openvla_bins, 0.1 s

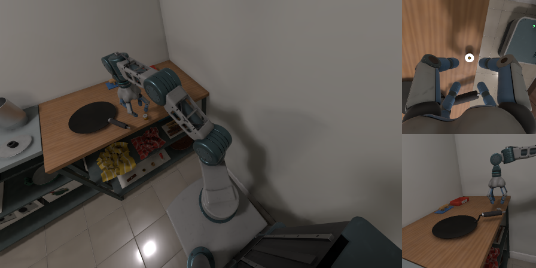R -357 -141 798, 0 58 82, -3 82 -58, 66, tips 0 -43 157, 42 0 157, 0 42 157, -42 0 157. Base. Camera 661, 0 -59 -81

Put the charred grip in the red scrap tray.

118 134 122 127 147 155 105 128 128 128 128 128 128 128 128 128 128 128 128 128 128 128
